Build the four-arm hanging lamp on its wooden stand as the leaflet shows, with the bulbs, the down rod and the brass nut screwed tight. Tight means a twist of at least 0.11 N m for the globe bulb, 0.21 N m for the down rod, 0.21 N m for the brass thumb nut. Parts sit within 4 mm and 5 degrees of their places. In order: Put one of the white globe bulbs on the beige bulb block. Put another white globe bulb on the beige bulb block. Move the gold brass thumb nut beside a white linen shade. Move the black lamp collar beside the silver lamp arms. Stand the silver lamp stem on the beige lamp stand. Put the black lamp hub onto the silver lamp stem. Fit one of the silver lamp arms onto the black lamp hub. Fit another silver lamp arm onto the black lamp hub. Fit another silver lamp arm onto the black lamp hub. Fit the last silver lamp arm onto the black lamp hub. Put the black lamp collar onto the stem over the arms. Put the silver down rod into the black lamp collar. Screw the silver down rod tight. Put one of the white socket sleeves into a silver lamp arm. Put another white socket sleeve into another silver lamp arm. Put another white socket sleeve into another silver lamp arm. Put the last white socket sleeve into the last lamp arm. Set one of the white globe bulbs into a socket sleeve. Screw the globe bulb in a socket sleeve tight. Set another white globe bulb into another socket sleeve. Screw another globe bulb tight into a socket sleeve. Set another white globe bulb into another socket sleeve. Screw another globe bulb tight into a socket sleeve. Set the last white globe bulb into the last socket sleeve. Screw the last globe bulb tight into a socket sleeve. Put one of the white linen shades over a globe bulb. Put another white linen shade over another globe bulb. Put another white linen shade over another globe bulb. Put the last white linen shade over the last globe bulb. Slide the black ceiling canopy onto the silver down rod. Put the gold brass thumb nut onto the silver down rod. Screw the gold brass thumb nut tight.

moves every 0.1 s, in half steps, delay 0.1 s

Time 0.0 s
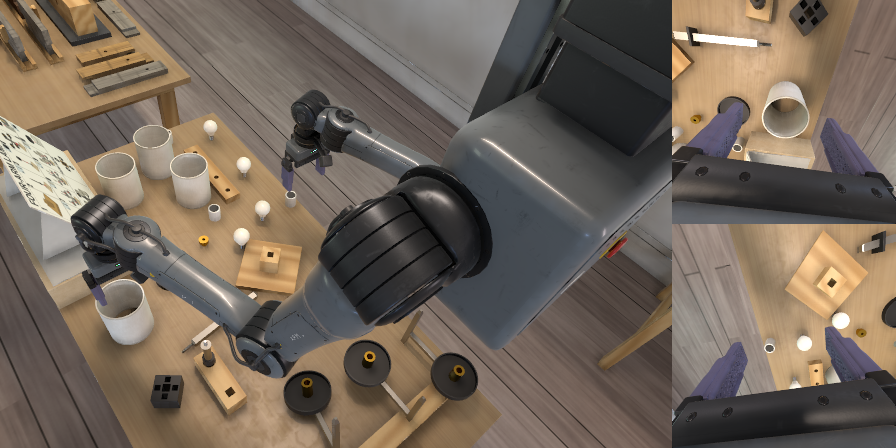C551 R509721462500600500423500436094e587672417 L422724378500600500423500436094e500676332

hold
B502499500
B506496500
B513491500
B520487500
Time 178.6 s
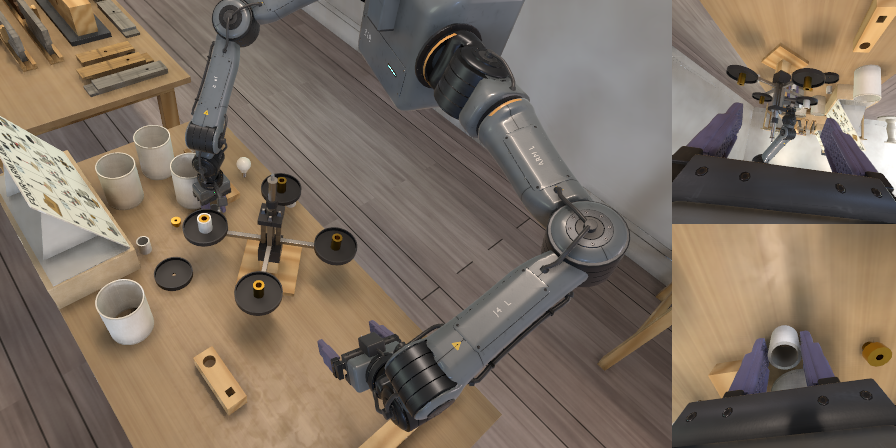C551 R446783480500600500423500436034e461656525 L533702348467562571409500458094e602621347

hold
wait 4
R502474499
R504448499500498500500
R513432501500490500500
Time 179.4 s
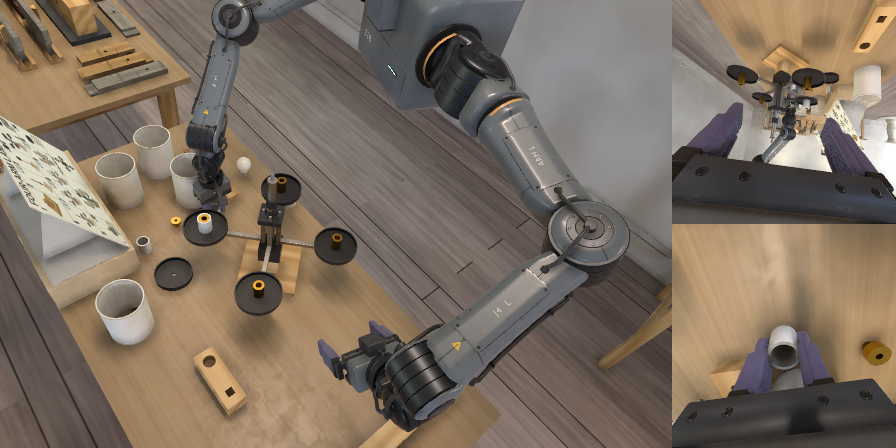C551 R446779480500600500423500436033e458651528 L533702347467562571409500458094e602621347

R527424500500482500500 L500500500
R542412500500474500500
R550400501502468499500
R552396500500466497500
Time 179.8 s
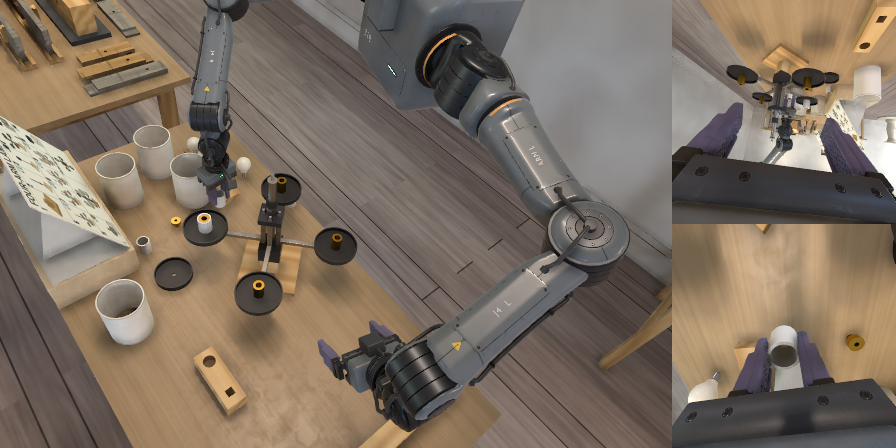C551 R453761480499600500434499425033e452637533 L533702347467562571409500458094e602621347

R553394499499466498500
R556396499500464500500
R562402500502464499500
R579422500502462499500
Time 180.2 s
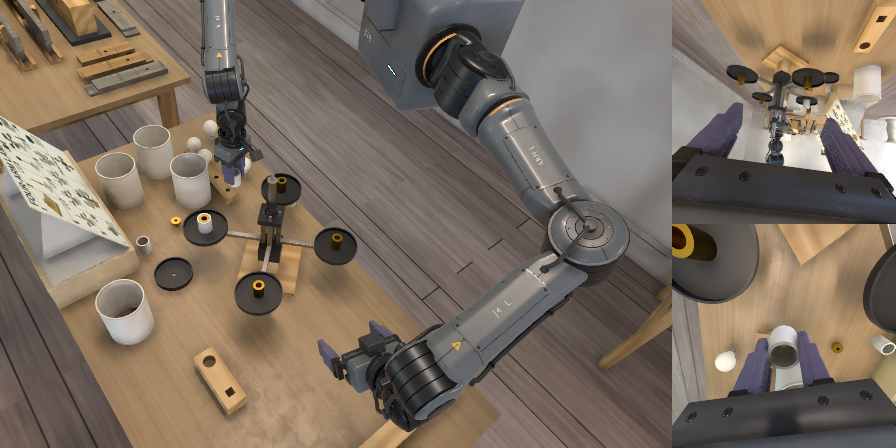C551 R465737480499600499457499410033e450620536 L533702348467562571409500458094e602621347

R596444500502462499500
R606470500502464499500
R599492498500470500500
R572512498500480500500
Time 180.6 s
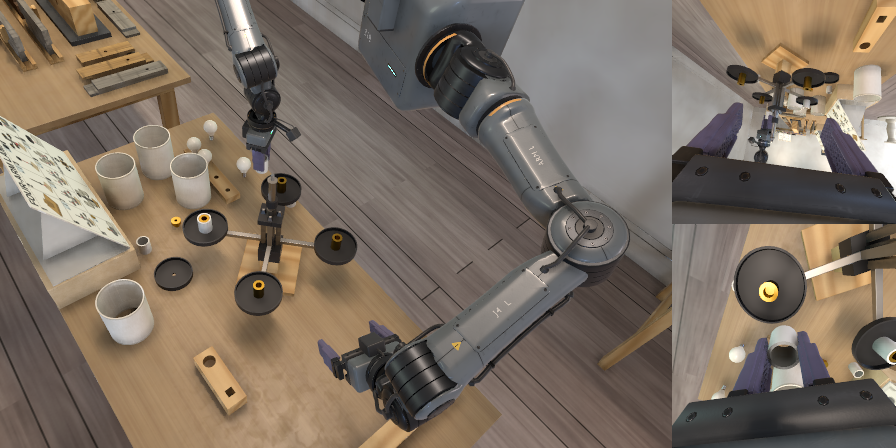C551 R486727480500600499483499401033e451617528 L533702347467562571409500458094e602621347

R542522500500488500500
R517524500
R504518499
R500510500
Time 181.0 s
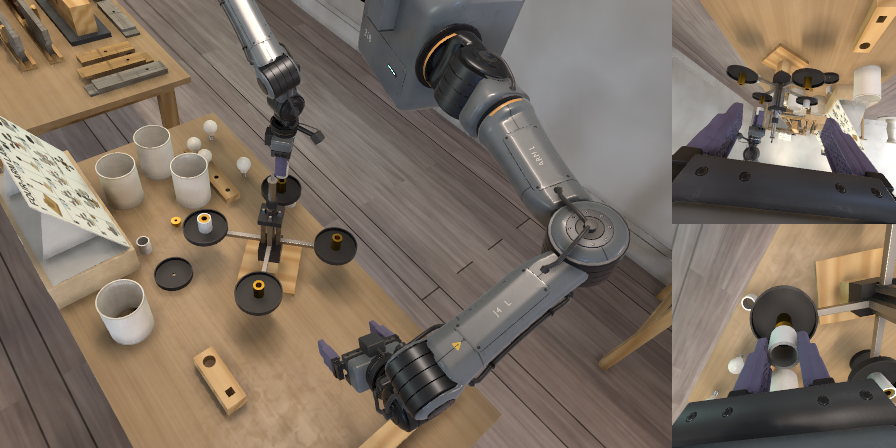C551 R494731479500600499491499400033e452621524 L533702348467562571409500458094e602621347

hold
hold
hold
R500514500502500499500
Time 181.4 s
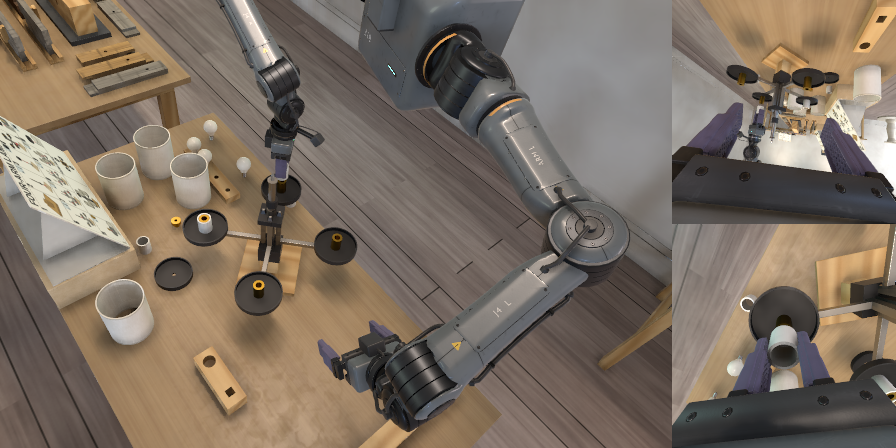C551 R494732479500600499491499400033e452622524 L533702347467562571409500458094e602621347

R502528499
R502528499
R500520500
hold
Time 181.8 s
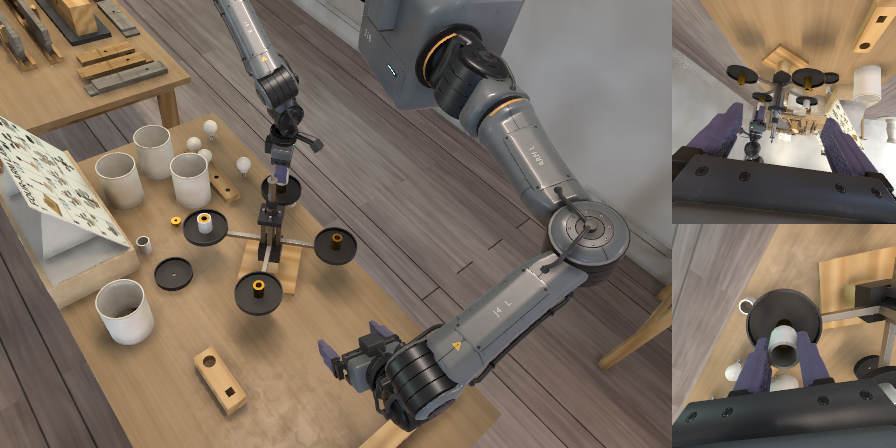C551 R495737479500600500491500400033e452626523 L533702347467562571409500458094e602621347

R500502500
hold
hold
R500524500
R500544500
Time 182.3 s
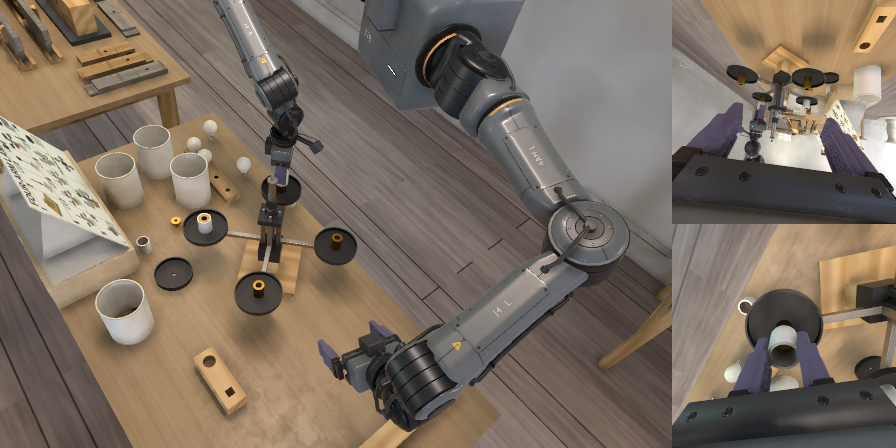C551 R494740479500600500491500400033e452627523 L533702348467562571409500458094e602621347

R502540499
R500526500
R498514501
hold
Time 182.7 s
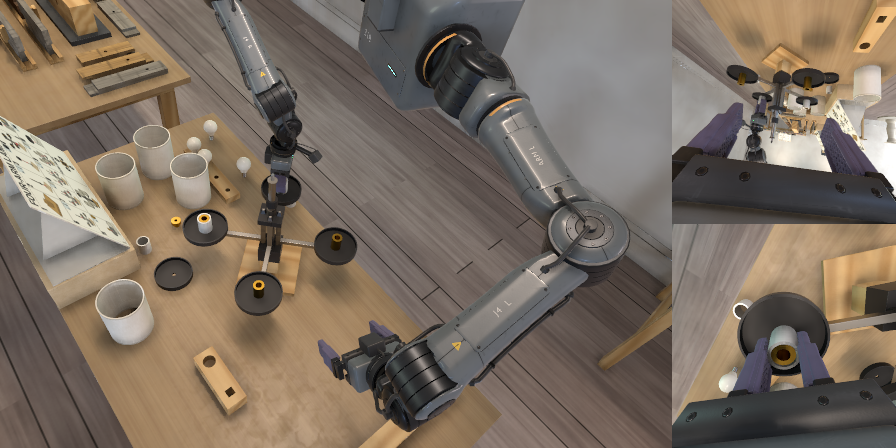C551 R494746479500600500491500400033e453632522 L533702347467562571409500458094e602621347

hold
R500500500500500500520
hold
hold
hold
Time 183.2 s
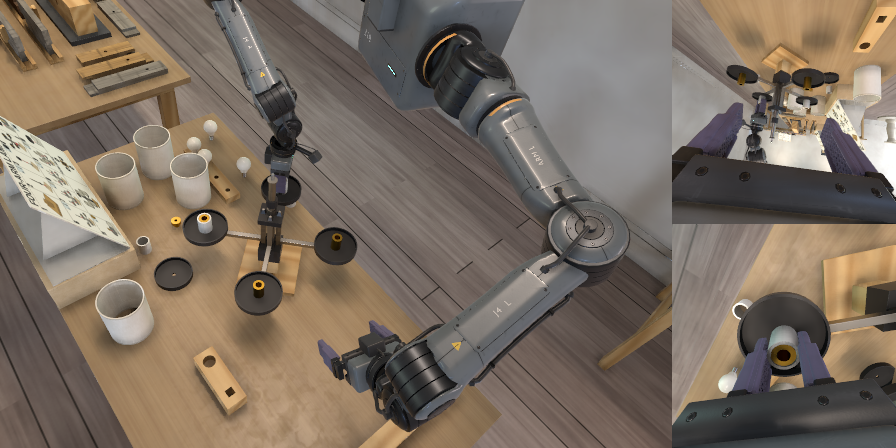C551 R494746479500600500491500400049e453632522 L533702347467562571409500458094e602621347

hold
hold
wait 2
R502470503502502499500
R507442513500512497503
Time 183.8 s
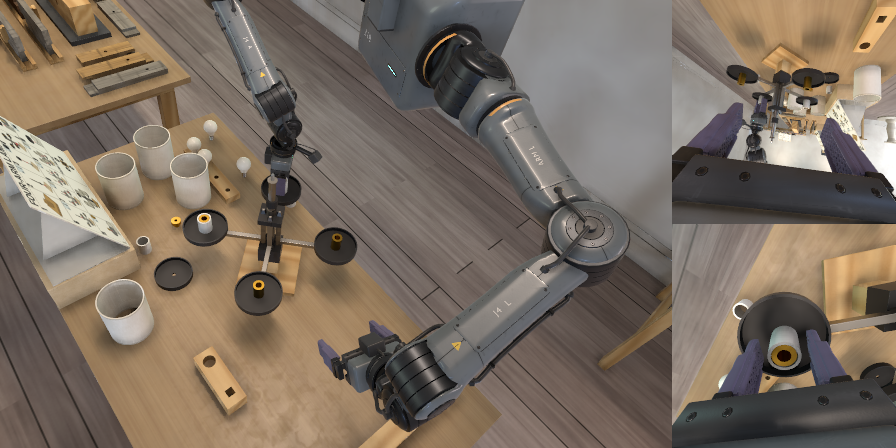C551 R495744480500600500490500400053e453631523 L533702347467562571409500458094e602621347

R519446543499540491500e482470557
R532466573496566483500e482492602
R538480584492578481500
R538490576490582483500
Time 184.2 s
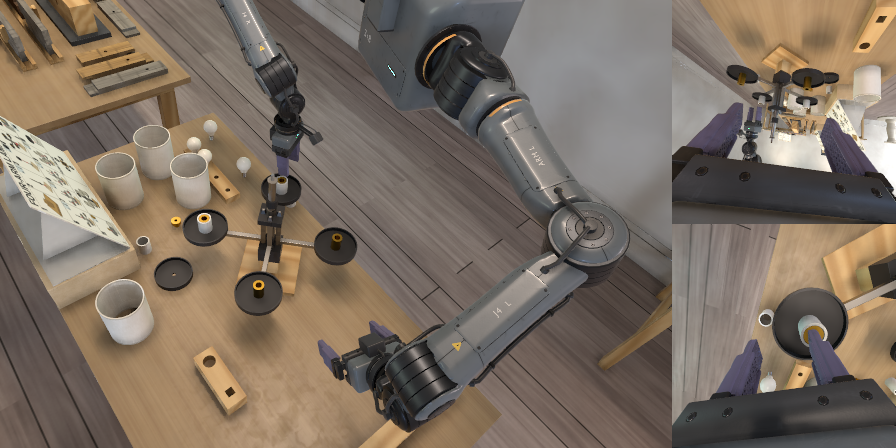C551 R501735493509599494450500414056e450628543 L533702348467562571409500458094e602621347

R531510561486582483500e528554669
R524530544484582484500e558582680
R515554528482582488500e575580656
R507572513481582491500
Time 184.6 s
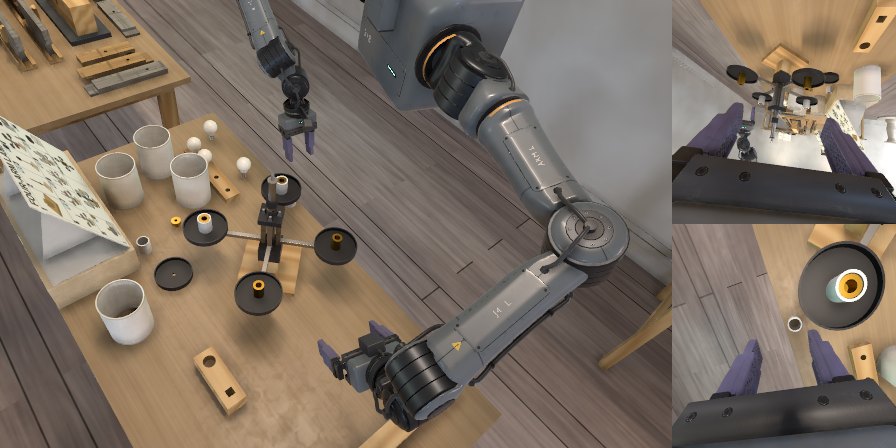C551 R506741503511596475408500461056e461642578 L533702348467562571409500458094e602621347

R497586502480582497500
R490596497480582500500
R490600497480580502500
R489596498479578508500
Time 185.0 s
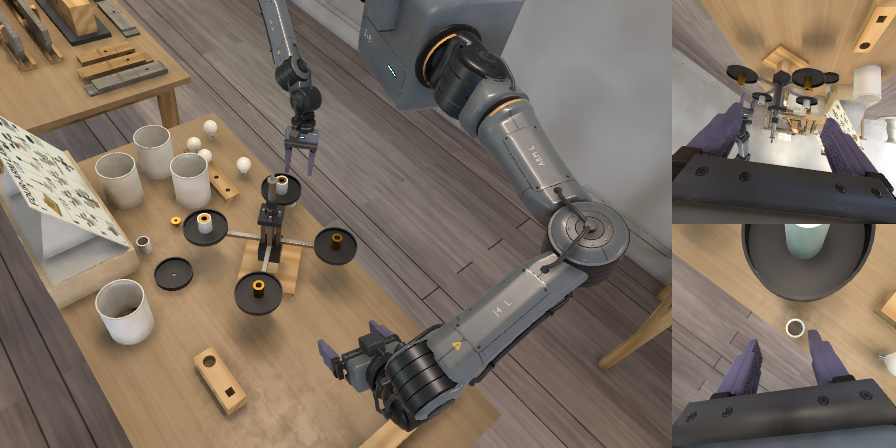C551 R505761503492592461402501522056e476658590 L533702348467562571409500458094e602621347

R492580499483566510500e567588491
R494560499487550509500e559572487
R496532498492528506500
hold
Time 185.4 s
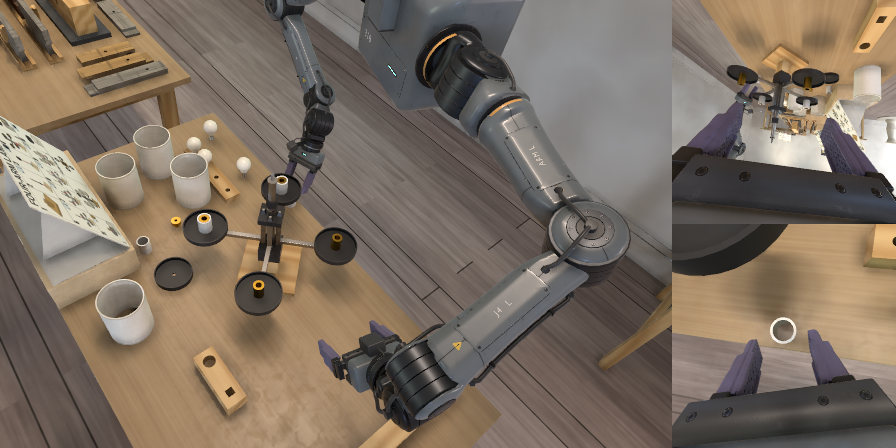C551 R504774504472587460418500557056e487672588 L533702347467562571409500458094e602621347

R497500495
hold
R500500497500500500500
R500500497
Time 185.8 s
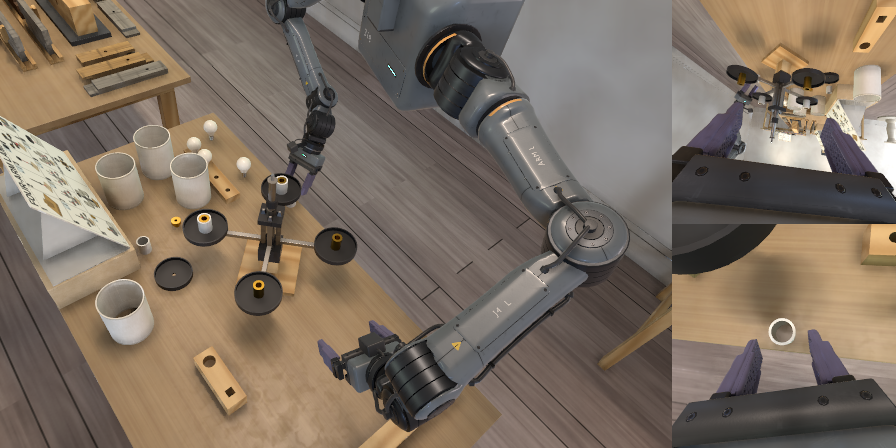C551 R504774503472587459418500558056e487672588 L533702347467562571409500458094e602621347

R496508491
R490526483
R486536478
R488536479
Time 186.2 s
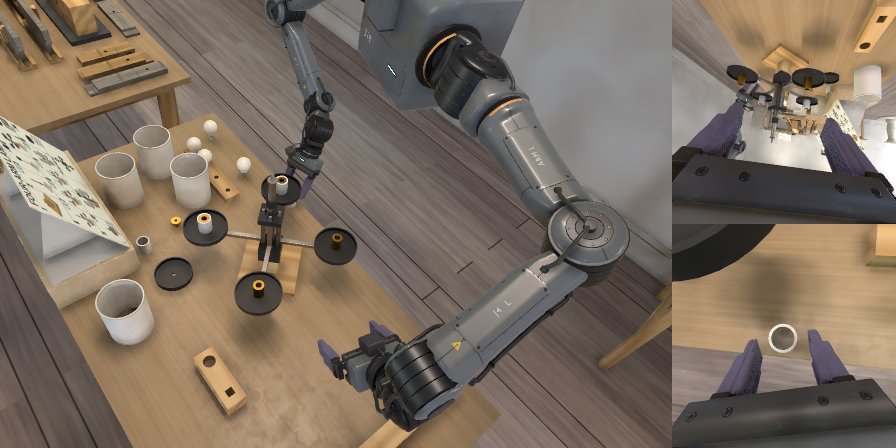C551 R502779500471587459418500557056e487675584 L533702347467562571409500458094e602621347

R491526487
R497512495
hold
hold
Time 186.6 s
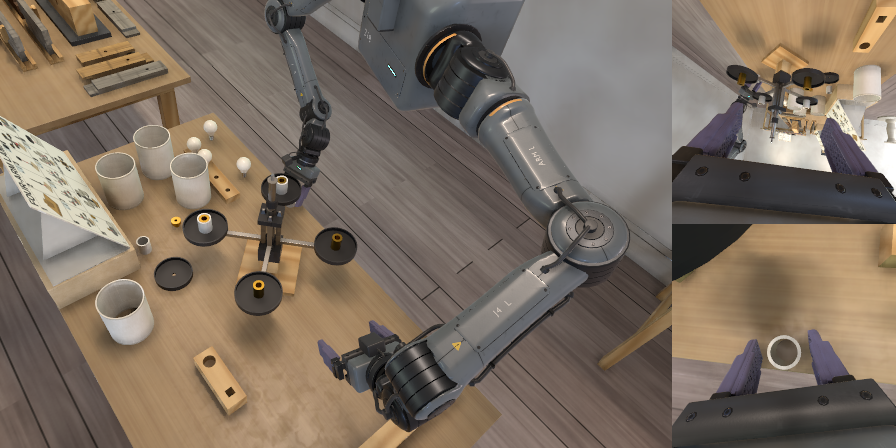C551 R500783498471587459418500558056e487677582 L533702347467562571409500458094e602621347

R501500502500500500460
R500500500500500500460
R500500500500500500460
R500500500
hold
R500500500500500500460
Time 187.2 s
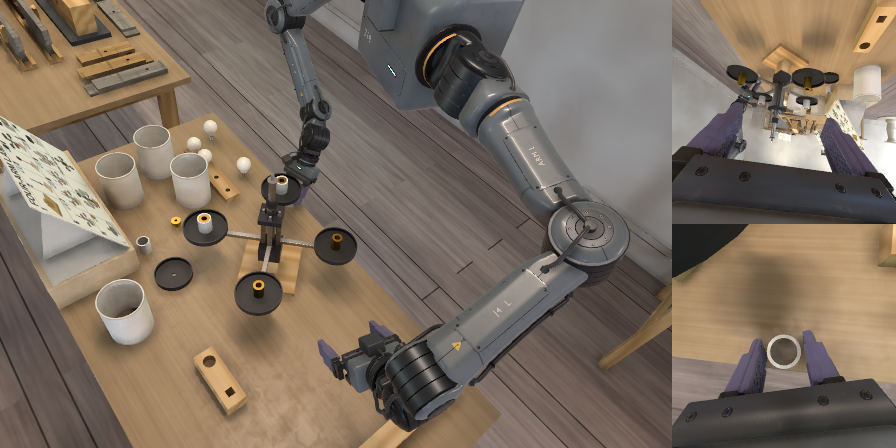C551 R500783498471587459418500558034e487677582 L533702347467562571409500458094e602621347

R500500500500500500466
hold
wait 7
R500474500
R500446500
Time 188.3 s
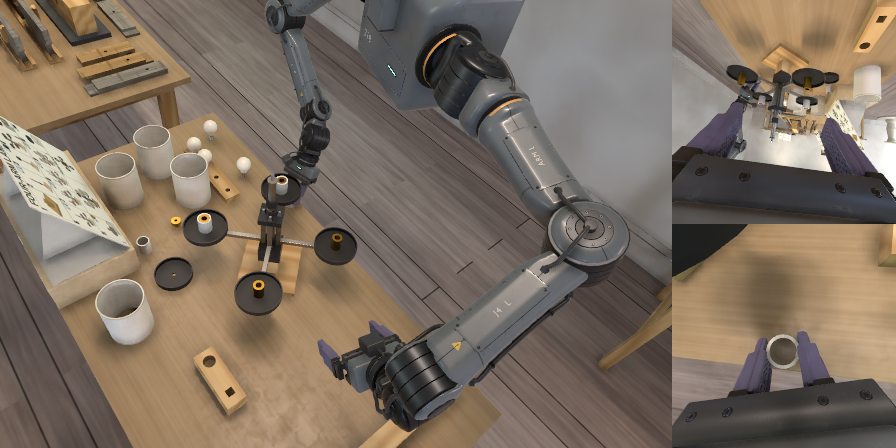C551 R501780498472587459418500557033e487676583 L533702347467562571409500458094e602621347

R498430501
R498424501
R500418500
R499414498
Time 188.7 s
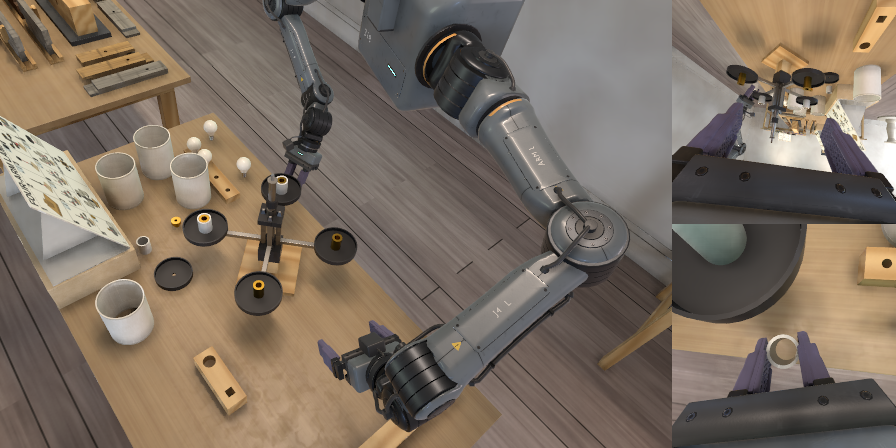C551 R501764499472587459418500558033e485669589 L533702347467562571409500458094e602621347

R499412498
R500414497
R506418488498496501500e488474514
R513424473498488501500
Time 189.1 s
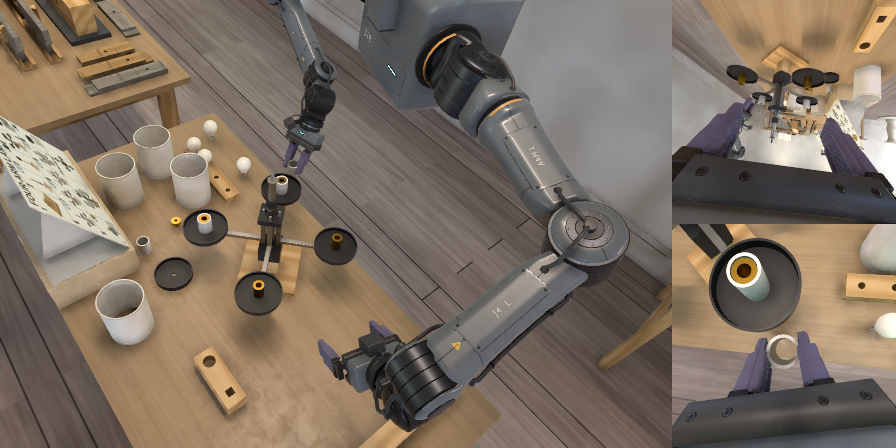C551 R501745498472587459417500556033e483662595 L533702348467562571409500458094e602621347

R528446440500474500500
R544470410500460500500
R550480395500454500500
R551482399502454499500e466536401
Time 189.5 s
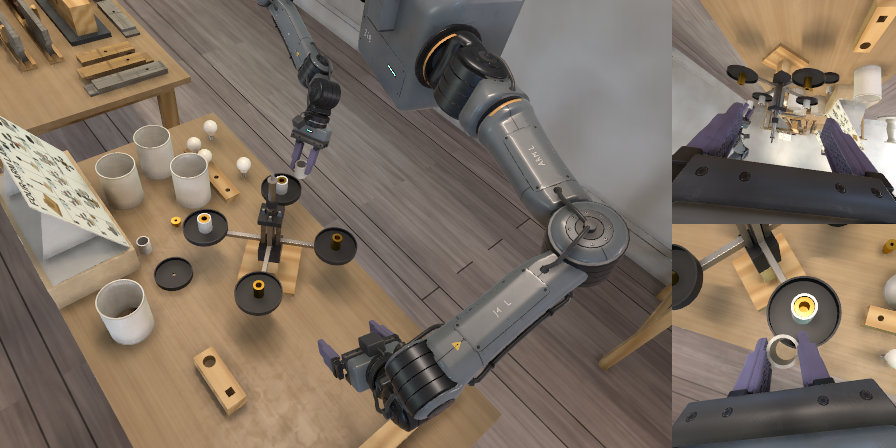C551 R509736480483586452406499533033e476665583 L533702347467562571409500458094e602621347

R551482402502454499500e467536378
R554482397502452499500e473534359
R557482390502450499500e480526349
R557482390502450499500
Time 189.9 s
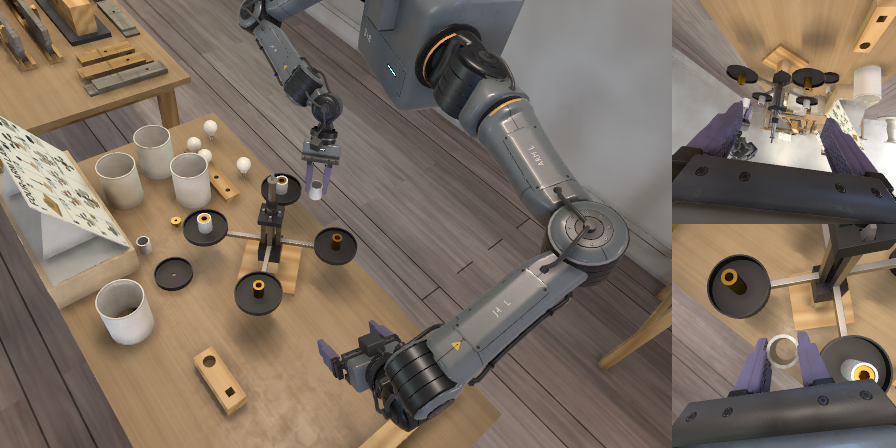C551 R521731457501586450400499497033e471672554 L533702348467562571409500458094e602621347

R555480394502450499500
R553480398500452500500
R542492418500462500500
R529508447500474500500
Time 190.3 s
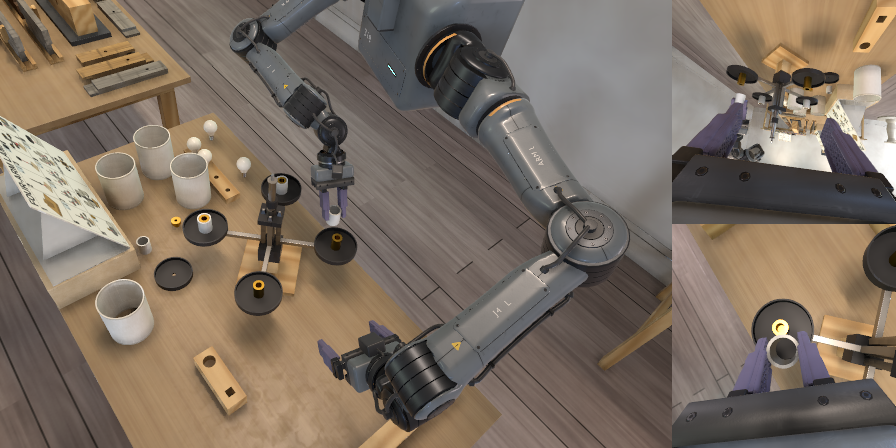C551 R532728435518587454407499463033e471671526 L533702347467562571409500458094e602621347

R515518477500486500500
R505518494
R500514500
hold
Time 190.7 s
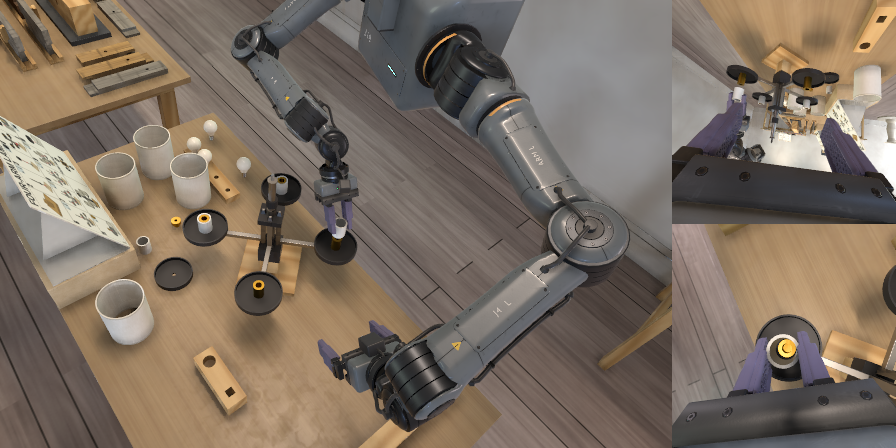C551 R534732432521587455410499457033e472671523 L533702348467562571409500458094e602621347

hold
R500502500
R500512500
R502524499502500499500
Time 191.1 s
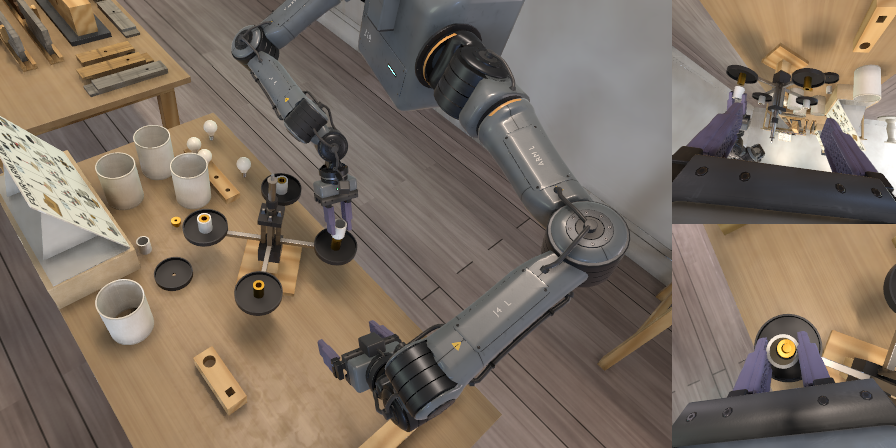C551 R533733432521587455409499457033e473672524 L533702347467562571409500458094e602621347

R502526499
R502520499
R498510501
hold
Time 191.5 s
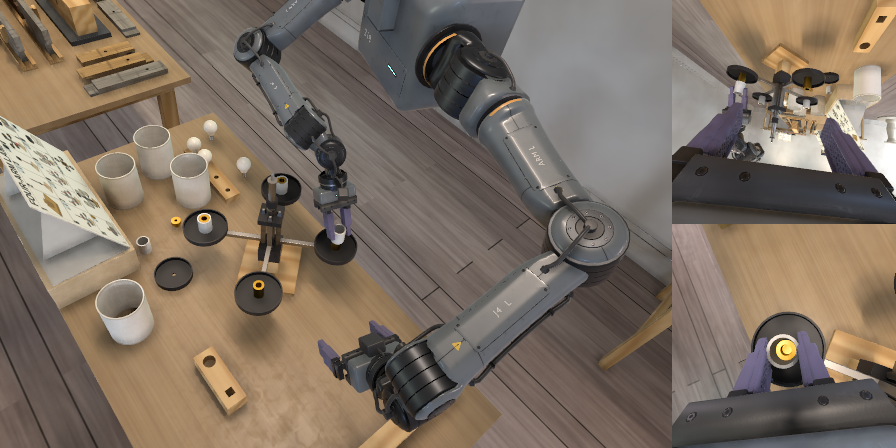C551 R534737432521587455409500457033e474673524 L533702347467562571409500458094e602621347

R500500500
hold
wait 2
R500522500
R500544500
